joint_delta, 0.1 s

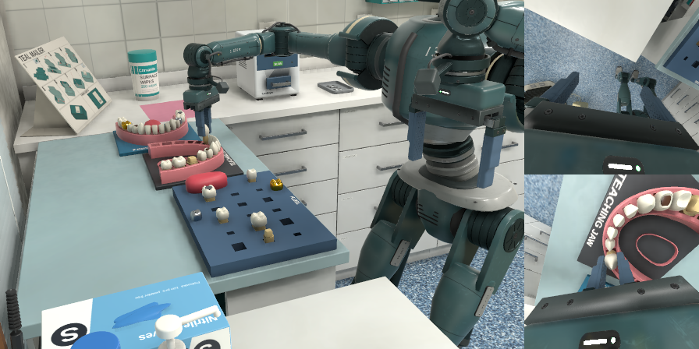R joints 92 86 -92 97 -89 89 -110, 391 -493 82, 0 1 -100, 85 53 1, 20. L joints 120 67 -95 108 -71 108 -137, 391 329 251, 0 0 -100, 0 -100 0, 110. Torso joints 417. Base. Camera 953 765 530, -47 -79 -40, -85 52 -3

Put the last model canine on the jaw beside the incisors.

R481500491500495472499480
